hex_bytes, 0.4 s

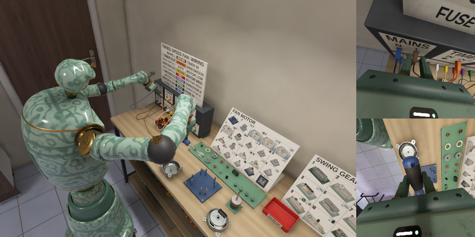R 47 671 719, -1 100 0, 78 1 62, 33. L -128 766 1358, 53 75 40, 61 -1 -79, 22. Base. Camera 932, 2 60 80, 100 -4 0

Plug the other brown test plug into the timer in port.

800800800800800800FD66B486C5406A6805992CD6800800800
